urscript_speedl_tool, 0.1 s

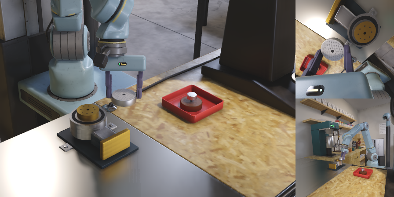R -68 568 987, 0 94 -34, -100 0 -2, 57. Camera 1597, 1 51 86, 100 -3 0

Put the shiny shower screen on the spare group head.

speedl(in_tool([0.078, 0.197, -0.067, -0.16, 0.00, 0.53]), a=5)
rq_move(73)
